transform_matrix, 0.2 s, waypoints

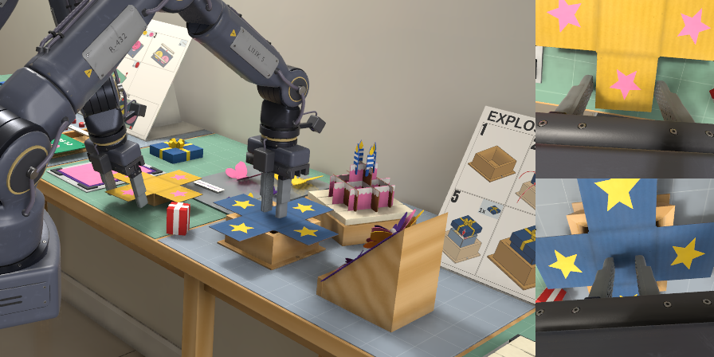R 571 -78 77, 0 -1 -100, 24 -97 0, 26. L 402 194 30, 31 11 -95, 33 -95 0, 78. Camera -176 -1228 613, 51 80 -33, 85 -52 6
right matrix: 0.971 0.241 -0.003 0.571 0.241 -0.971 -0.005 -0.078 -0.005 0.004 -1.000 0.077; gripper: 0.026
left matrix: 0.894 0.327 0.307 0.402 0.309 -0.945 0.107 0.194 0.325 0.000 -0.946 0.030; gripper: 0.078

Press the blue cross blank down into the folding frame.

right matrix: 0.971 0.240 0.002 0.572 0.240 -0.971 -0.004 -0.078 0.001 0.004 -1.000 0.064
left matrix: 0.894 0.327 0.308 0.402 0.309 -0.945 0.106 0.194 0.325 0.000 -0.946 0.030
